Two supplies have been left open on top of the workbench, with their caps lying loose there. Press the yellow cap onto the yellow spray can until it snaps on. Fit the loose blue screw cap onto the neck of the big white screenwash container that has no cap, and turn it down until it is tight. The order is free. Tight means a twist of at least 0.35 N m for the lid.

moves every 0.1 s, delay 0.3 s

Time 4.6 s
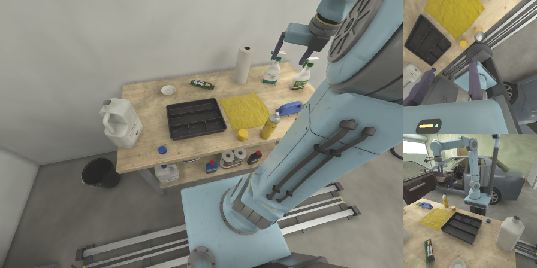C556 R574568364499599515596505473072e543513282

hold
B500504500
B500516500
B500531500
B500544500
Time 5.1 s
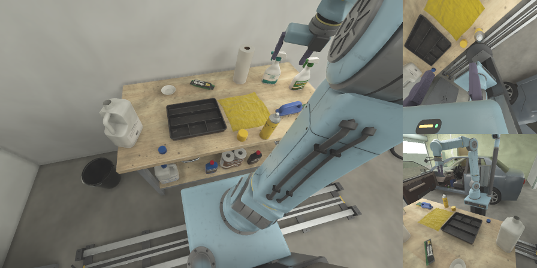C556 R574569364499599515596505473072e543513282

B500552500
B501554500
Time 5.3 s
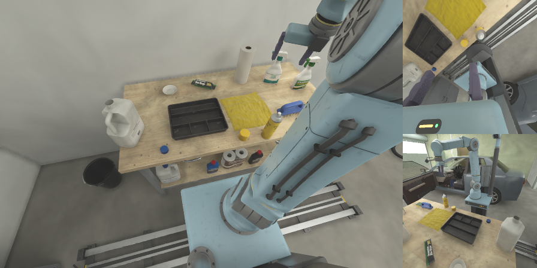C556 R574569364499599515596505473072e542513282

B501551500
B500543500
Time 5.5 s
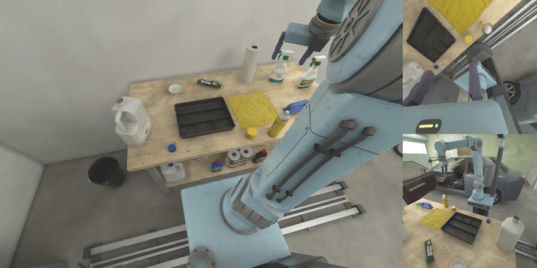C556 R574569364499599515596505473072e545513283

B500531500
B500515500
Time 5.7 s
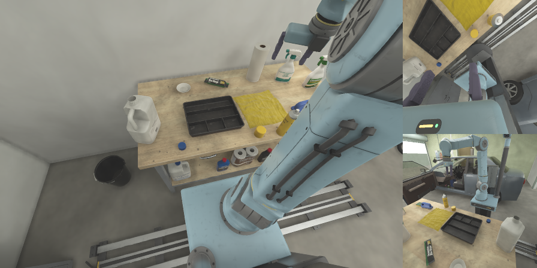C556 R575568364499599515596505473072e546513283

hold
hold
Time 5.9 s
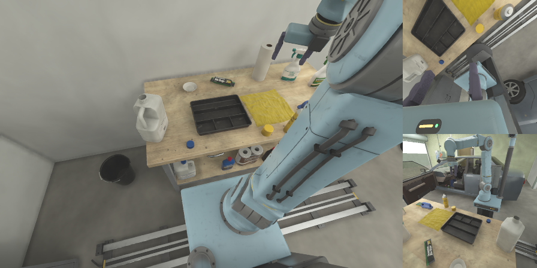C556 R575568364500599515596504473072e543513282

hold
hold
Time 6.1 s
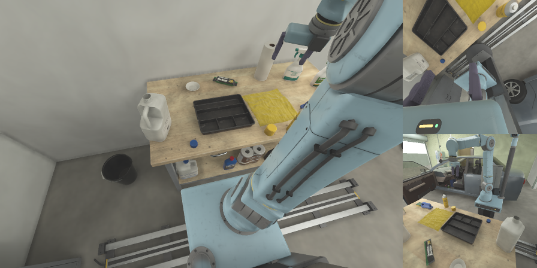C556 R575568364500599515596504473072e543513282

hold
R502507498501499500500
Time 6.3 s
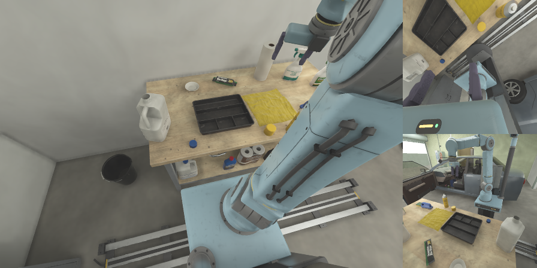C556 R574569364499599515596505473072e543513282

R505515496503499500500
R509524495505498500500
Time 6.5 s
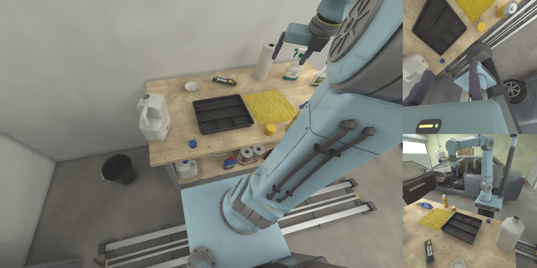C556 R574568364499599515596505473072e543513282

R511532493507497499500
R513542492509496499500
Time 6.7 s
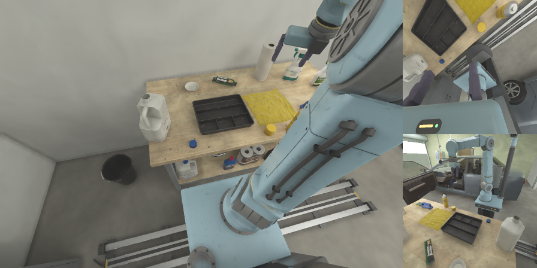C556 R575571364499599516596505474072e542513282

R516549491510495498500
R517553492511495498500
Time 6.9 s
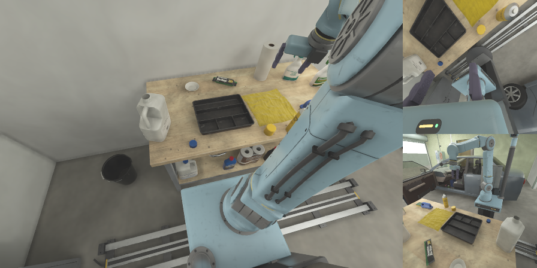C556 R578579362499598522597506477072e542513280

R515551493511495498500
R513546494509496497500
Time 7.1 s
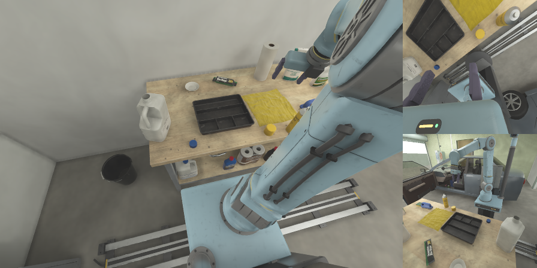C556 R580587361499596527598507480072e542513280

R510539497508497498500
R509536498507497498500
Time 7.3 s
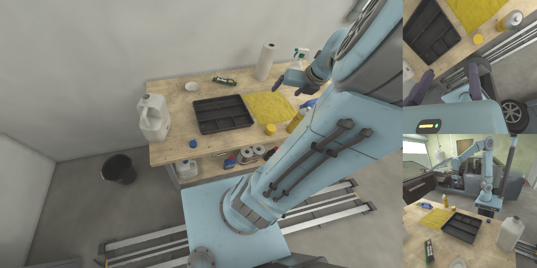C556 R584599359499594535598507484072e544513281

R508530499506497498500
R505524501505498499500
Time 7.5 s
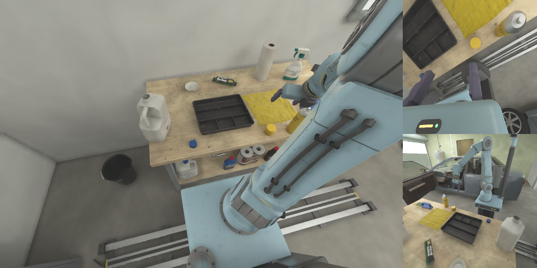C556 R586608358500591541599506487072e547513283

R504522501505498499500e522505508
R504521501504498498500e524506506
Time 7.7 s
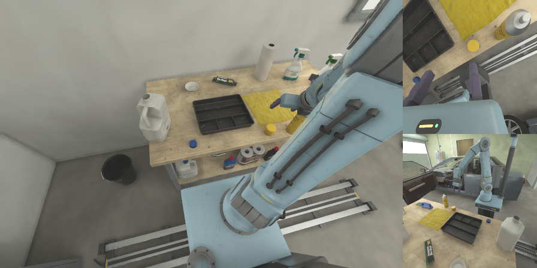C556 R588616358500589545599505490072e551514287

R505521501504498498500
R503519503504498499500
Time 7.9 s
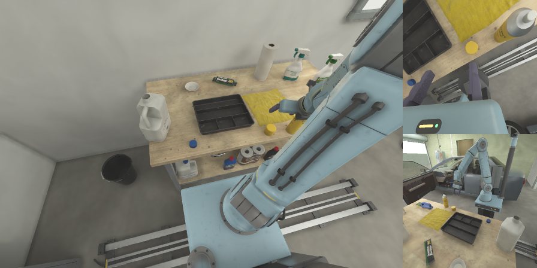C556 R590622358500587549600505492072e557516291

R503519503504499499500
R502519503504499499500
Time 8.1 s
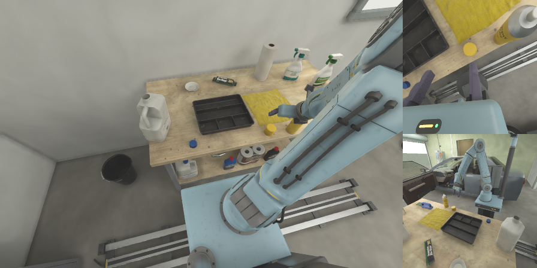C556 R590626358501586551600504493072e560517291

R502519503504498499500
R503520504504498498500e511511524
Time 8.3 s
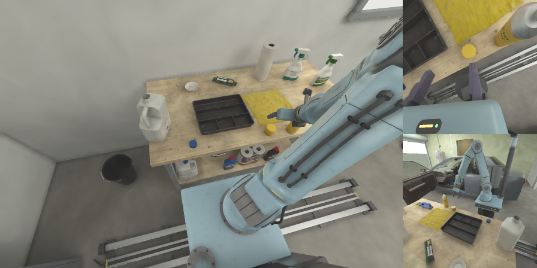C556 R591630359500584554600503494072e566518293

R502522506505498498500
R501519506504499498500
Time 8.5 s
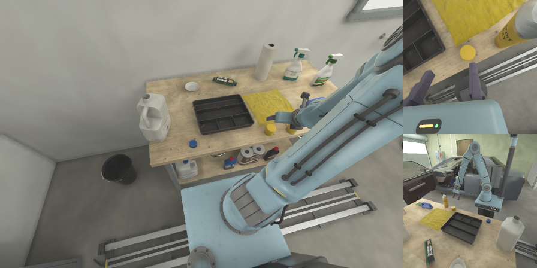C556 R592634359500583556600503495072e571520295

R502513504503499498500
R500506503
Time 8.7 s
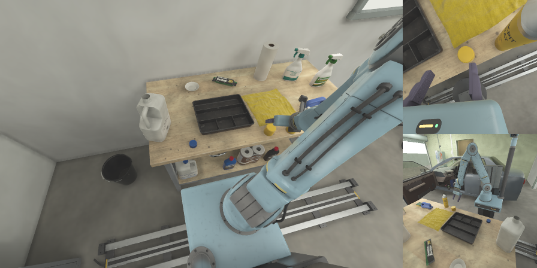C556 R592640361500580560600502497072e575524303

R500503501
hold
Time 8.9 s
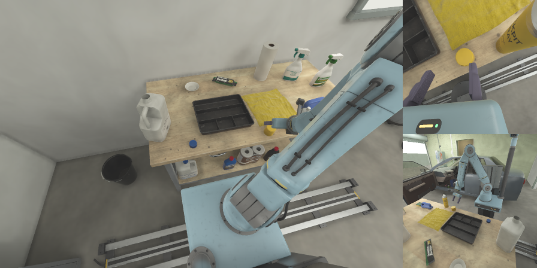C556 R593643362501579561600500497072e576526307

hold
hold
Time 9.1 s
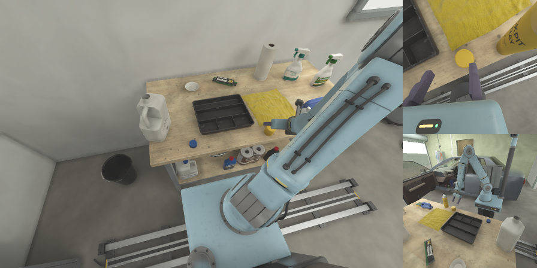C556 R592644362501579562600500498072e577527308

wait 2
R503501507500500500492
R506504514
R507514516
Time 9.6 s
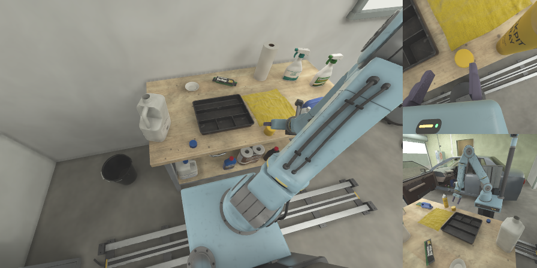C556 R593644362501579562600500498072e577527308

R506524514
R503530510
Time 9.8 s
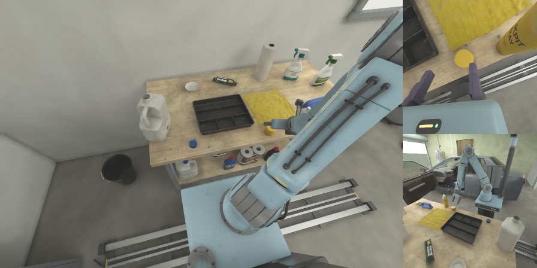C556 R593644364501579562600500498069e578528310

R501531505
R500526503
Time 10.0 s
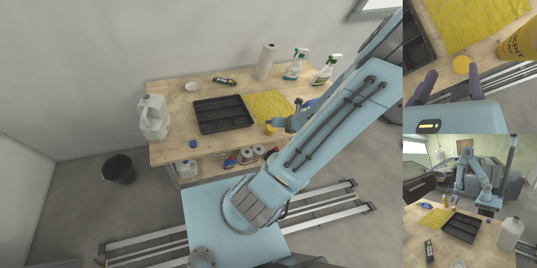C556 R595648368501579562600500498064e581532315

R500521502e510518516
R500515502e508513510
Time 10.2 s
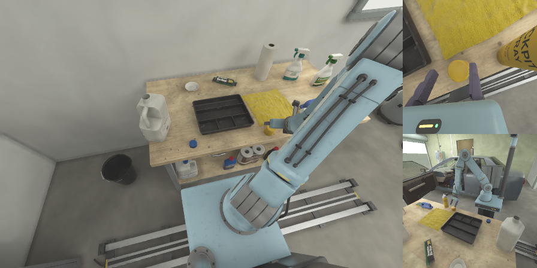C556 R595655369501579562600500498064e584538322

R500510501500500500489
R496505501
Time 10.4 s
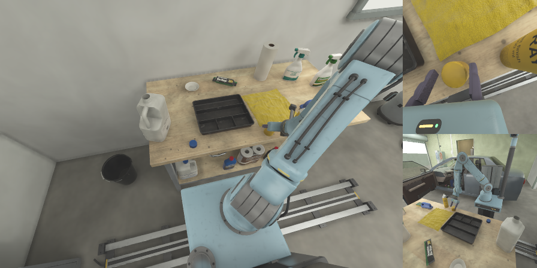C556 R595660370501579562600500498064e585540324

R493501500
hold
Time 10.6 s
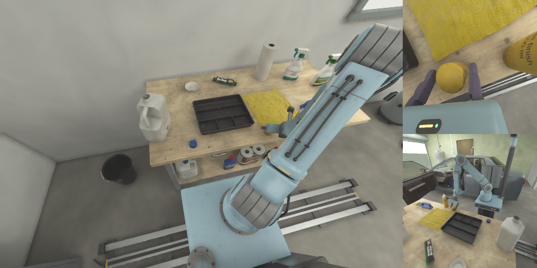C556 R595664370501579562600500498064e587543327

R498500500
hold
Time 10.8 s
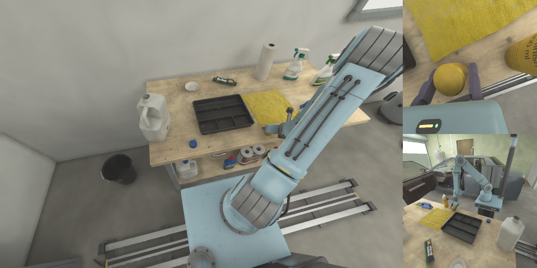C556 R594665371501579562600500498053e586544328

R499500500500500500485
hold
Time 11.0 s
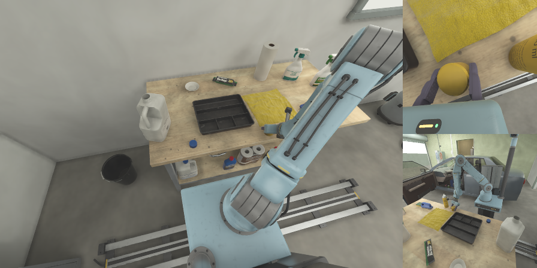C556 R594664370501579562600500498053e586544328

hold
hold
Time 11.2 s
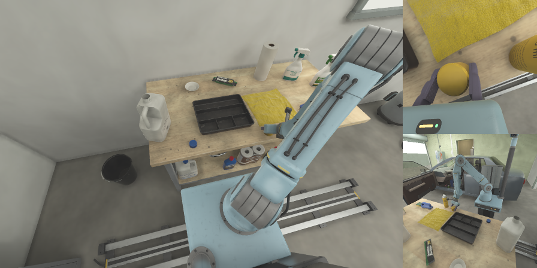C556 R593664371501579562600500498053e586544328

hold
hold
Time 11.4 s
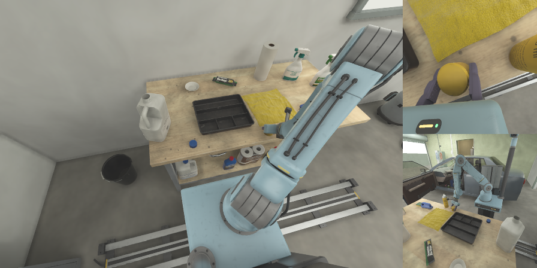C556 R593664370501579562600500498048e586544328

hold
hold
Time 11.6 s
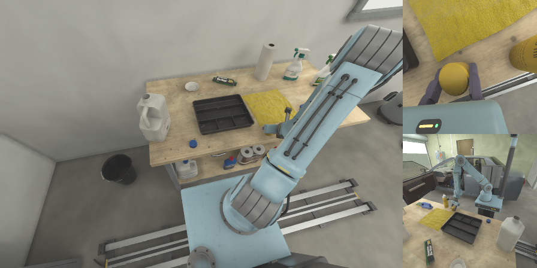C556 R593664370501579562600500498045e586544328

R501492500500502500490
R501482500500504500500
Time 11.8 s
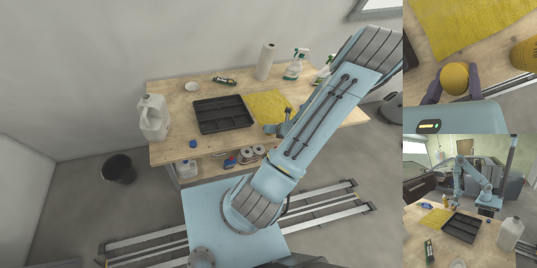C556 R593664370501579562600500498044e586544328

R502472498500506500500
R505463496500508500500
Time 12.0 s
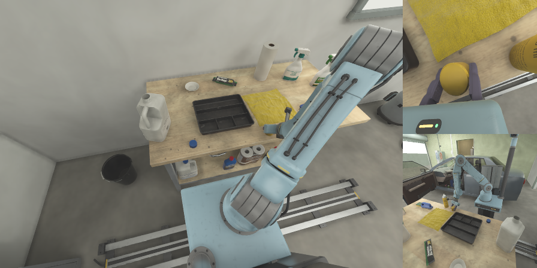C556 R593663370502579562600500497044e585542327

R509453492500511500500e475465460
R513447488500512500500e474465452
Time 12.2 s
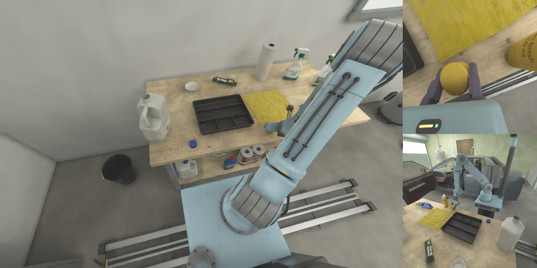C556 R594659370504579562600500494043e583540326

R518448484500512500500e475469449
R522450482500513500500e478475449
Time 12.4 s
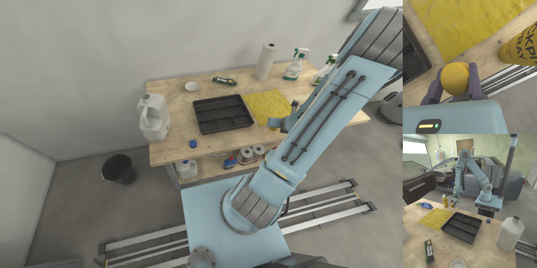C556 R595650369508579561599500487043e578534320

R522460482500511500500
R521470485500509500500
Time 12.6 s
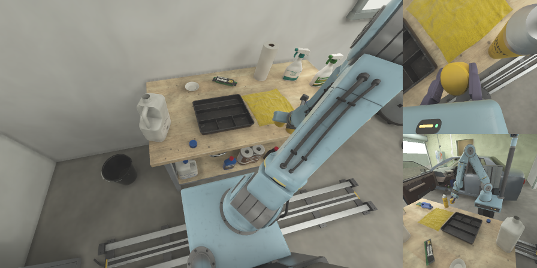C556 R600635365515579560597500475043e570523304

R521477488500508500500
R520482491500506500500
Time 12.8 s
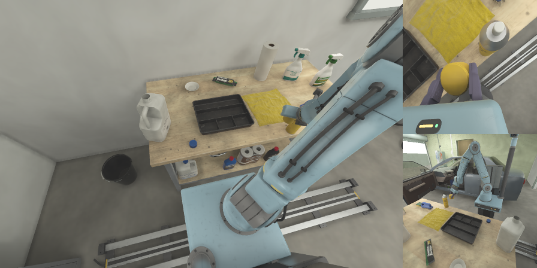C556 R604626361520579558594500467043e567519294

R519488495500505500500
R515495500500504500500
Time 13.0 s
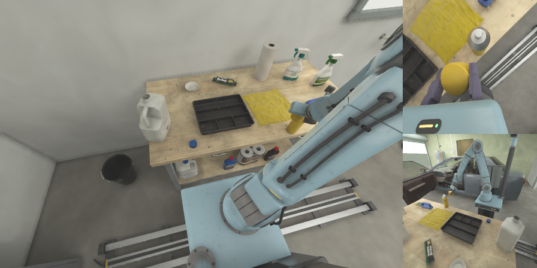C556 R609621358524579557592500461043e565517289

R509499504500503500500
hold
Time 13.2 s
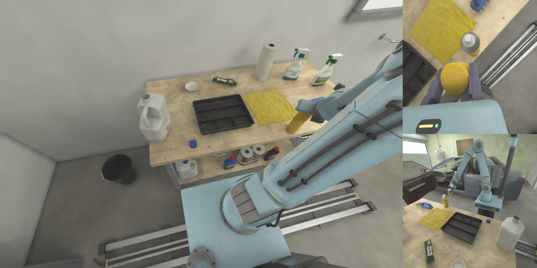C556 R613618357526579556591500458043e566517286

hold
hold
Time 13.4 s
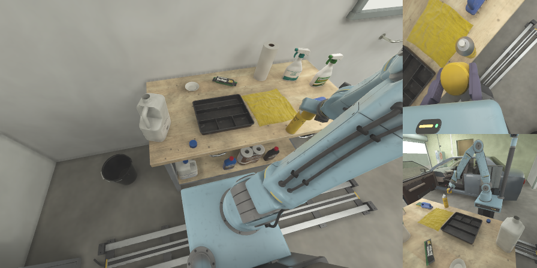C556 R615618358527579555590500456043e567517286

R500500500
hold
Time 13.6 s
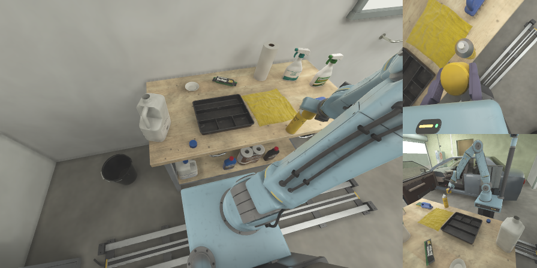C556 R615618358528579555590499456043e567518286

hold
R506500508
R512500516
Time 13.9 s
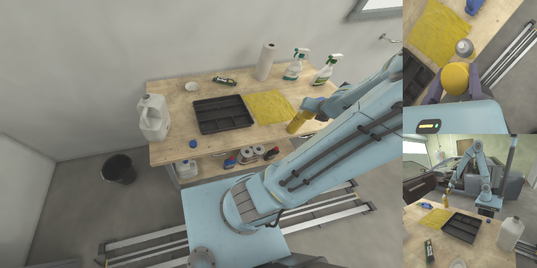C556 R615618358528579555590500456043e567518286

R517501522
R519502524e513509522
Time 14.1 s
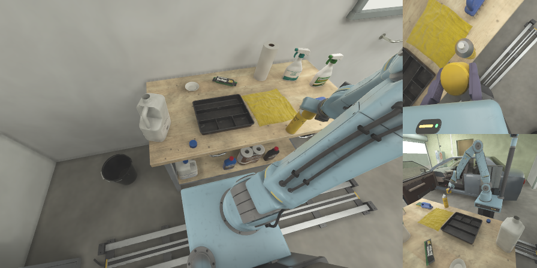C556 R615618358528579555590500456043e567518286

R515510520
R509518511
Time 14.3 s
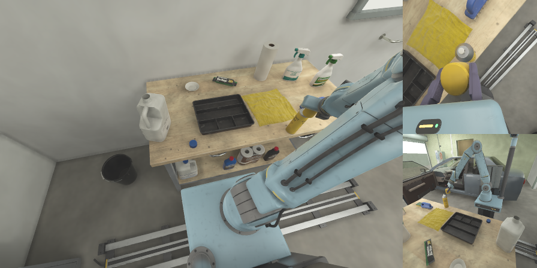C556 R619618363528579555590500456043e571520290

R505518504
R502515500
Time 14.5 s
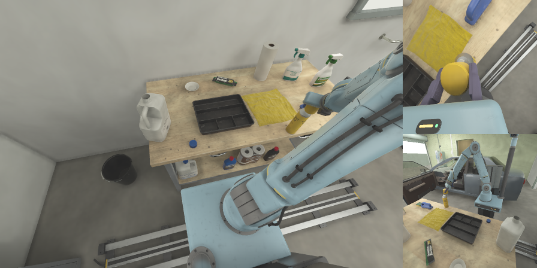C556 R623619368528579555590500456043e576522294

R499512500
R500509500
